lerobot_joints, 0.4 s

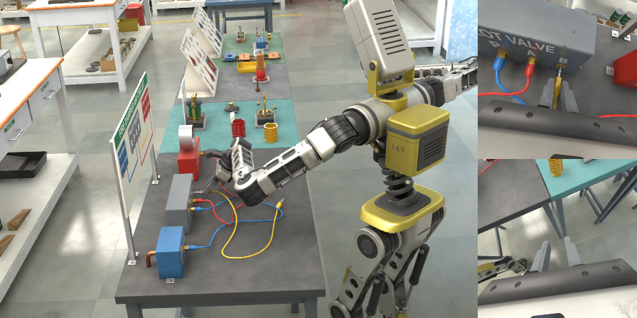R joints 75 94 -85 123 -84 43 -16, 410 -313 156, 49 41 -77, 64 -77 0, 28. L joints 38 52 -48 100 -159 89 86, 507 395 49, 40 49 -77, 77 -63 -1, 14. Torso joints 463. Base. Camera -1005 1377 1088, 71 -53 -46, -62 -78 -6
{"right_j1.pos": 75.5, "right_j2.pos": 93.9, "right_j3.pos": -84.6, "right_j4.pos": 122.8, "right_j5.pos": -84.0, "right_j6.pos": 43.0, "right_j7.pos": -15.7, "right_grip.pos": 26, "left_j1.pos": 38.0, "left_j2.pos": 52.0, "left_j3.pos": -48.4, "left_j4.pos": 99.8, "left_j5.pos": -158.6, "left_j6.pos": 89.4, "left_j7.pos": 86.2, "left_grip.pos": 13, "t1.pos": 463.3, "forward.pos": 0.0, "left.pos": 0.0, "turn_left.pos": 0.0}

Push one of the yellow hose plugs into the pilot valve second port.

{"right_j1.pos": 75.5, "right_j2.pos": 93.4, "right_j3.pos": -84.5, "right_j4.pos": 122.7, "right_j5.pos": -84.3, "right_j6.pos": 43.3, "right_j7.pos": -15.2, "right_grip.pos": 26, "left_j1.pos": 39.8, "left_j2.pos": 51.7, "left_j3.pos": -47.7, "left_j4.pos": 93.7, "left_j5.pos": -157.5, "left_j6.pos": 85.4, "left_j7.pos": 82.4, "left_grip.pos": 0, "t1.pos": 463.3, "forward.pos": -0.2, "left.pos": -0.2, "turn_left.pos": 0.0}
